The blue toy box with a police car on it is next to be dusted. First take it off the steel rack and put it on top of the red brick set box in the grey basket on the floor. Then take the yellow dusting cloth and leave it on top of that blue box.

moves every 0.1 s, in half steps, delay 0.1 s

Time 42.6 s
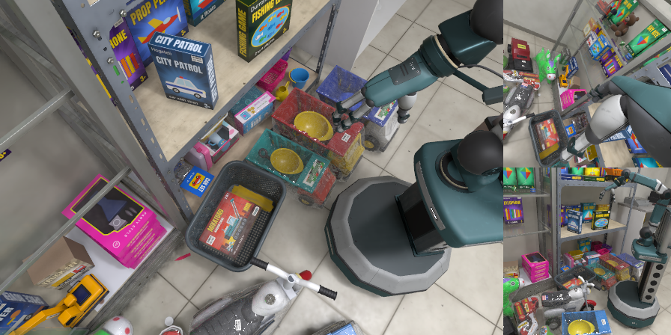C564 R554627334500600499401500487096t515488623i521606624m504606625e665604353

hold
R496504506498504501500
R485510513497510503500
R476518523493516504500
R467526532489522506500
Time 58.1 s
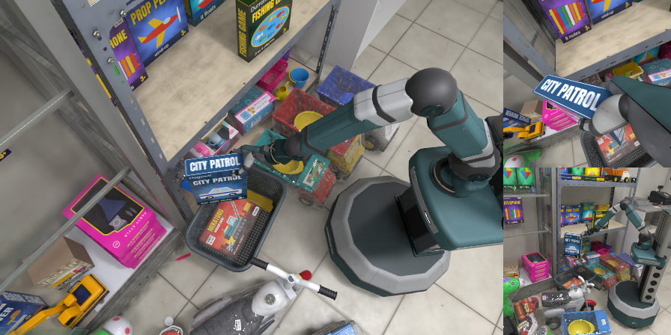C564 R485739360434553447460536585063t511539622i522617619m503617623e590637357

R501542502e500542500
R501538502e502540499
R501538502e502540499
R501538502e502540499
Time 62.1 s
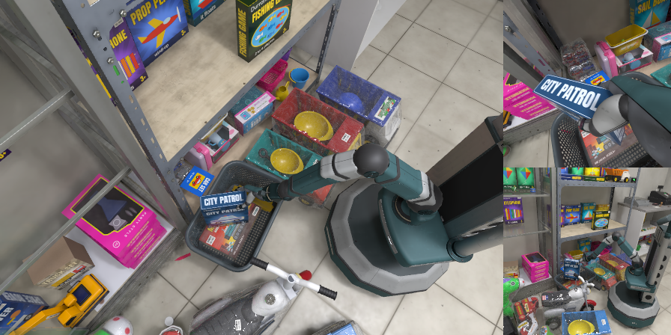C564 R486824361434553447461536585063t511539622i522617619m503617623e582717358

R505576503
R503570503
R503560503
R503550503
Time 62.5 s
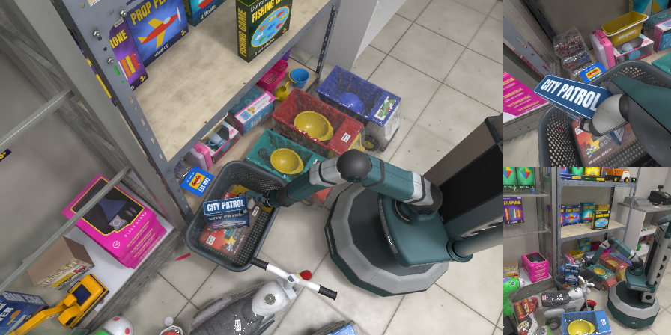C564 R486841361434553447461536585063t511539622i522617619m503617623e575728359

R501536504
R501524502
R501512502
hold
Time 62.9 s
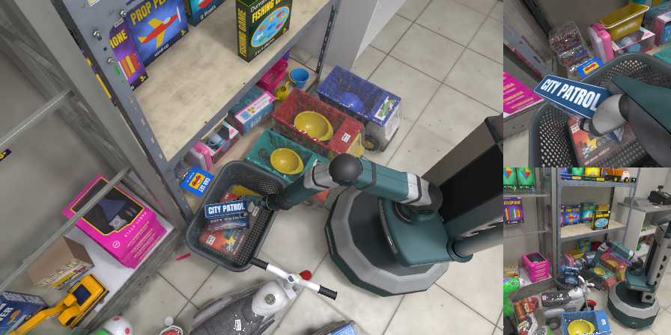C564 R487848361434553447461536585063t511539622i522617619m503617623e572733360

hold
hold
R501500502
R501504502
R501506502
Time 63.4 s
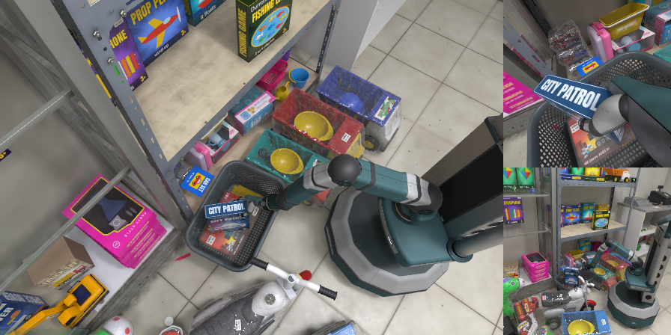C564 R487849361434553447461536585063t511539622i522617619m503617623e572734360

R500508500
R500508500
R500508500
R501508502
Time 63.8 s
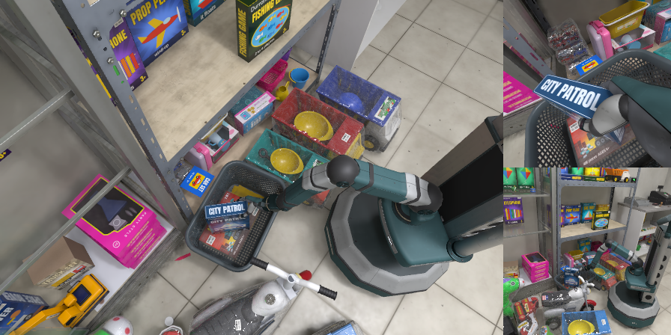C564 R487851361434553447461536585063t511539622i522617619m503617623e571736360

R501508502
R501508502
R501508502
R502512499
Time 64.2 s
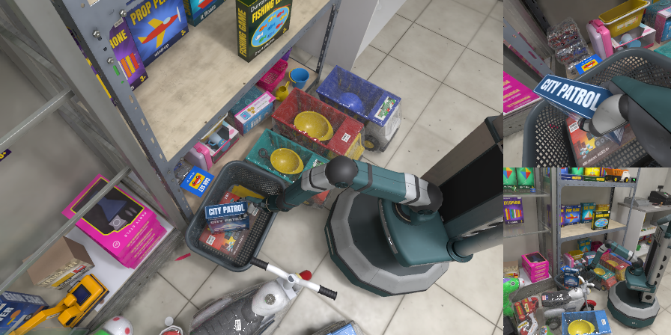C564 R486852361434553447461536585063t512539622i522617619m503617623e570737360

R502498499
hold
hold
hold
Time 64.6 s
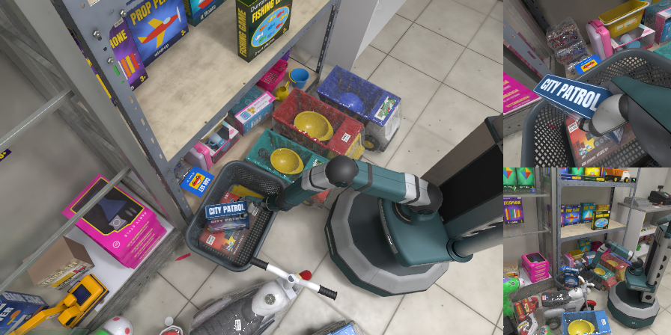C564 R487852361434553447461536585063t512539622i522617619m503617623e571736360

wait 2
Rt497493499i502508495m500514494
Rt493473502i502507496m500517493
Rt492469502i503507496m500517492
Rt493468500i502506496m500513493
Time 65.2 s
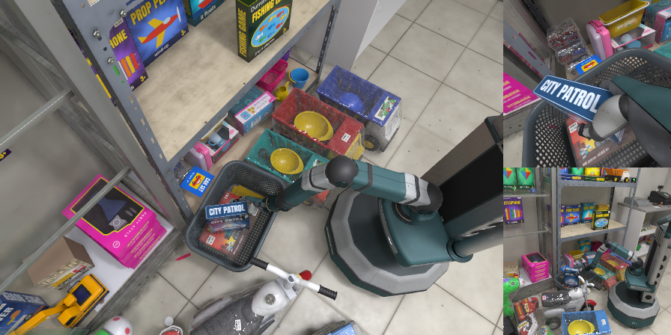C564 R487852361433553447461536585096t506517625i524623616m503632616e571736360

R499502498499500498500i501506495m500507496
Rt498491499i499506495
Rt499499500i498506495m500501500
Rt500502501i497506495
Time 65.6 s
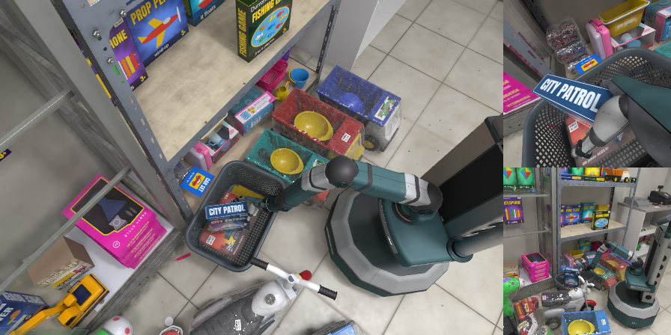C564 R487853361434553447461536585096t502499623i524627613m503640612e571736360

Rt500503501i498506495m500500501
Ri500506495
Ri502506495
Ri504506495
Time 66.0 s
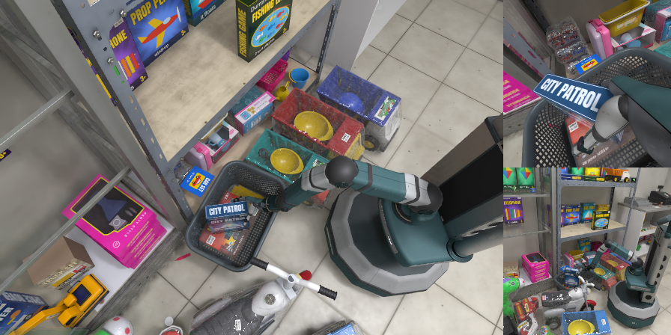C564 R487853361434553447461536585096t502501624i523631610m503640613e571736360

R502498499i505506495
R507488502i502501500
R513476502503500501500i499497503
R520460504504498501500t501498500
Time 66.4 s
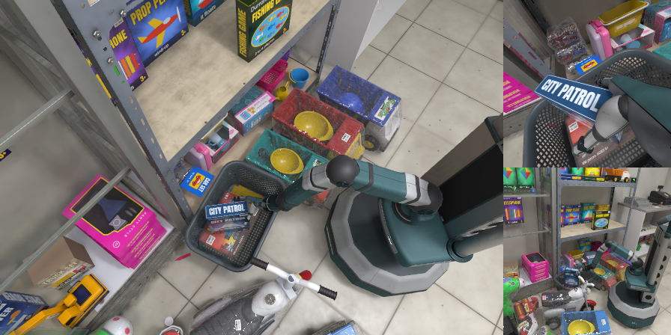C564 R488850361434553447461536585096t502501624i526634608m503640613e572734360

R527446506504498499500t502496499i499499501m501500500
R535432516509496497500t502496499
R539428527516492497500t502496499
R530442540523490492500
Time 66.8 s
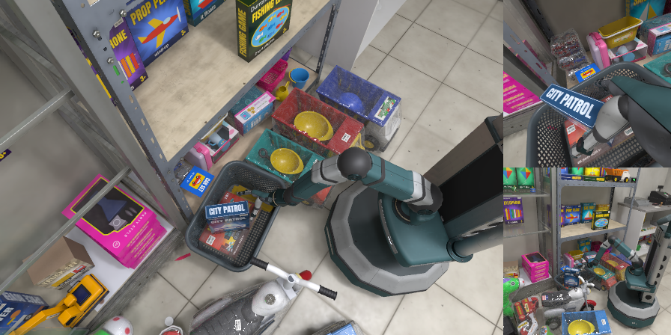C564 R496836365436558450459529586096t504497624i525633609m504640613e580720361

R518462555528486489500
R510480562530484488500t500499500
R504490564529484486500
R501496567528484484500
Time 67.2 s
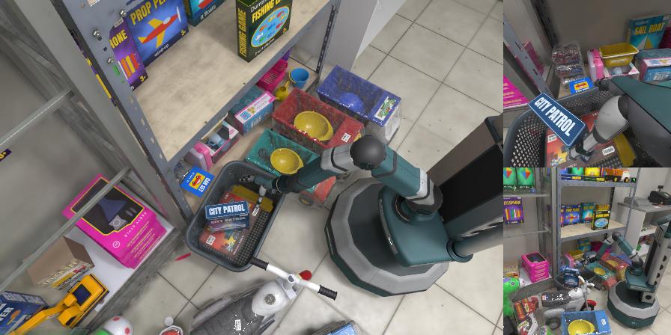C564 R499831378447574457451515586096t504496623i525633609m504640613e585714366

R501496567527484487500
R501500565527482487500
R500502563527482485500
R501506561524482484500
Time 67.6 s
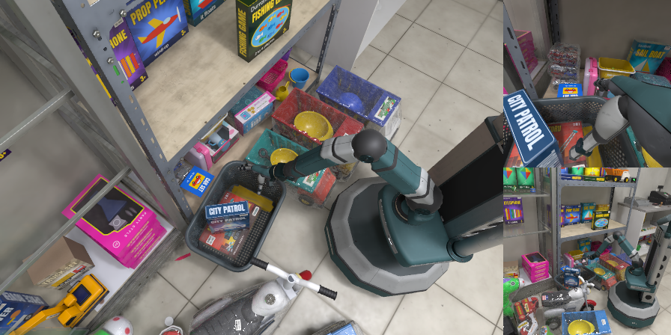C564 R499832393461586468441503580096t504495623i525633609m504640613e587715372

R502512556524480484500
R503520552524478484500
R501526546523478486500
R501534540523476486500
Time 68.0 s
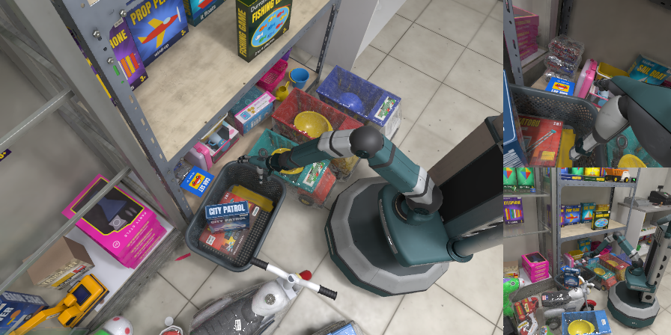C564 R500836404477595479428498570096t504495623i525633609m504640613e585719377

R500542532520476485500
R500552525518476485500
R498558520519476487500
R499558511515478489500
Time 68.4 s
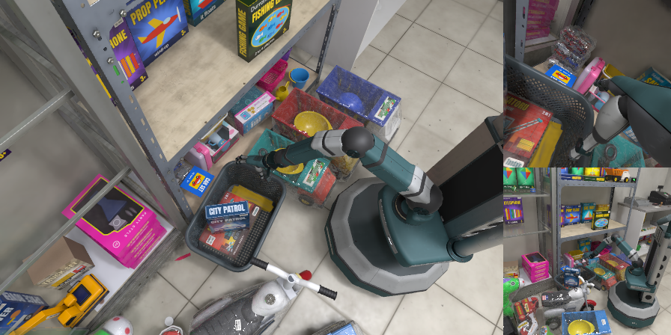C564 R500846410489599489418497557096t504495623i525633609m504640613e582725380

R499552504514480491500
R498542501511484494500
R500530500505490496500
R500516500
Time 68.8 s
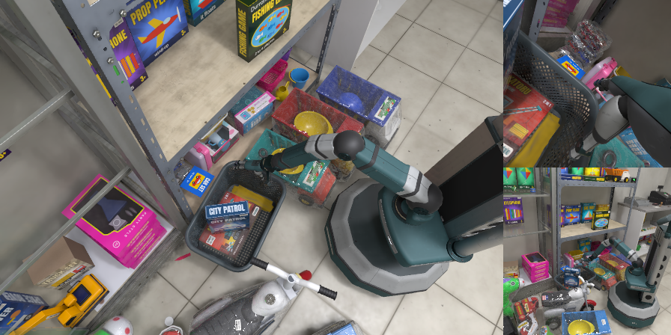C564 R500857411497600498410498544096t504495623i525633609m504640613e577734382

hold
R500500500500500500500
hold
R500502500t511498501i498486510m500475511
R500516500i496469517m500462512
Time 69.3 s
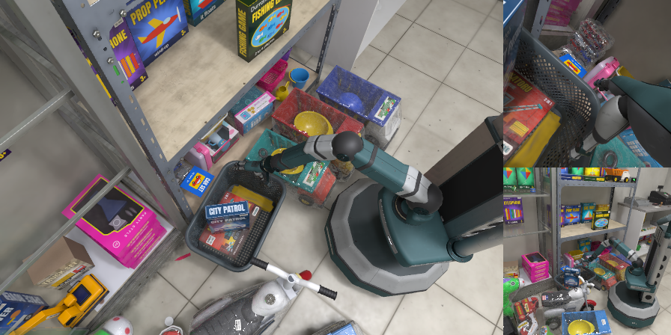C564 R500858411497600498410498544096t507495624i524629611m504633617e577735382

R497536499
R497556497500498500500
R497570497m500495500
R496578499t500501500i500499500m500499500
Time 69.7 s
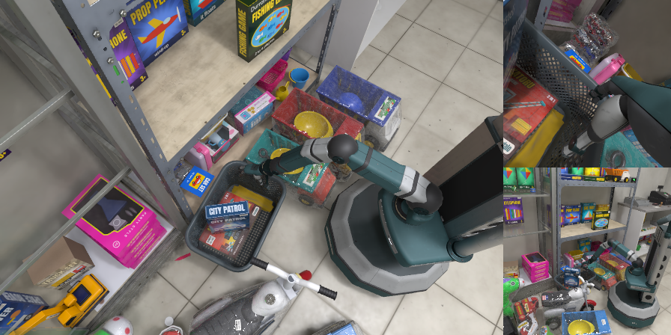C564 R499869411497600498410499543093t515494625i521602625m504602625e574744383

R496580499t500507501i500496501m500498500
R497580499501498502500t500499500i500499500m500499500
R497580499
R497580499500498500500
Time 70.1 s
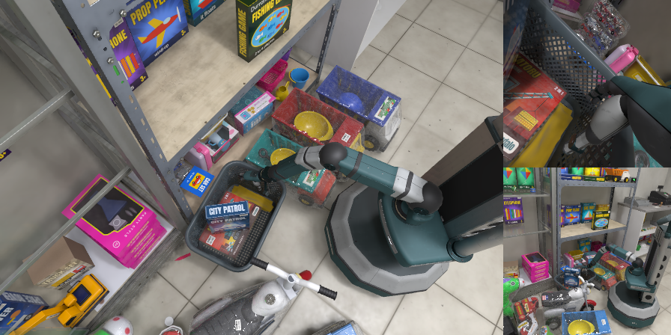C564 R499887410497600498409498542091t515494625i521600626m504600625e571760384

R497580499
R500578500
R500578500
R500578500
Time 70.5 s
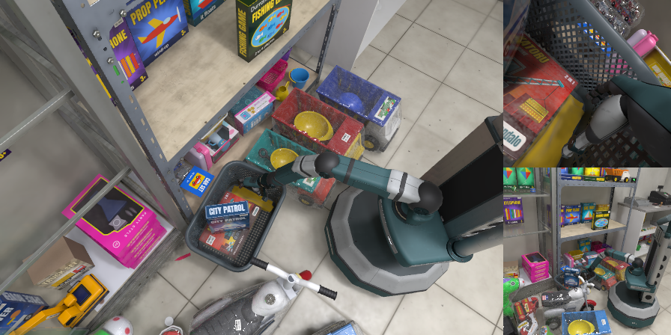C564 R498902410498600498409499542092t515493625i521600626m504600625e570774384

R499574498
R500562500
R500552500
R500540500
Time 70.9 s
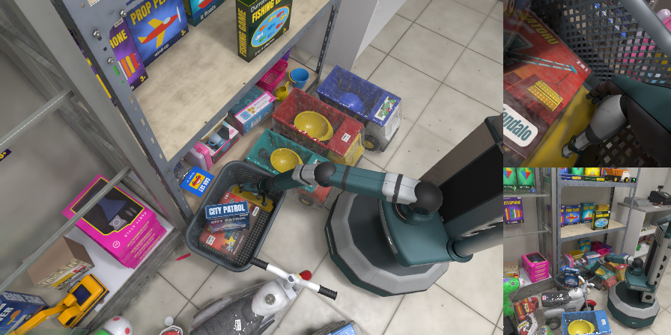C564 R498919410498600498409499542092t515493625i521600626m504600625e574795383

R500528500
hold
R500504500
hold
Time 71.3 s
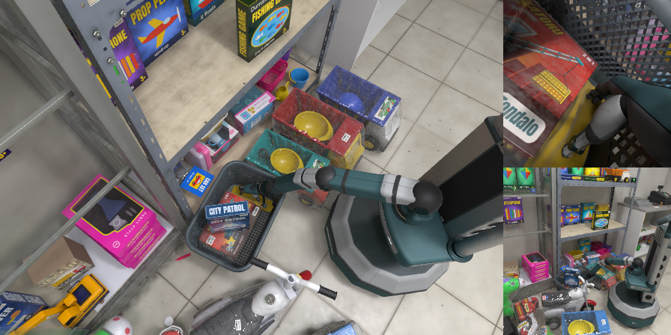C564 R498922410498600498409498542092t515493625i521600626m504600625e575800382

hold
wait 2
R500502500
R500504500
R500506500
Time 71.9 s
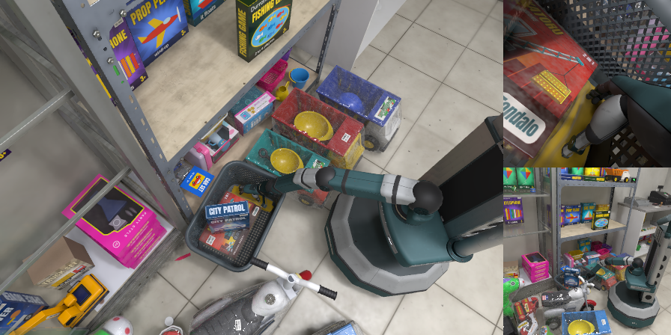C564 R498923410497600498409498542092t515493625i521600626m504600625e575800382

R500506500
hold
hold
R502506499m500501501
Rt500502500
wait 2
